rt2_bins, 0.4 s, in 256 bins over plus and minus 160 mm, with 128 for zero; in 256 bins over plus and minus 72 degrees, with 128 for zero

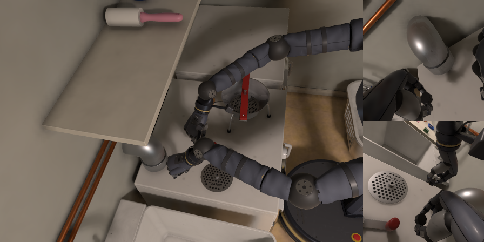R 688 5 927, 0 0 -100, 50 87 0, 12, tips 15 27 124, 15 64 126, 7 44 63, -10 41 57, -22 42 51. L 760 136 927, 1 0 -100, -100 0 -1, 13, tips 15 -26 125, 15 -64 126, 6 -44 65, -10 -42 59, -21 -41 53. Base. Camera 591 599 1915, 15 -57 -81, -99 -7 -13

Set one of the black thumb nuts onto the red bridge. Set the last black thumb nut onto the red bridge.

0 127 128 130 128 128 129 255 128 128 128 128 128 128 128 129 128 128 130 127 128 128 128 127 128 129 128 128 128 255 128 128 128 128 128 128 128 128 129 128 128 128 128 128 128 128 128 128
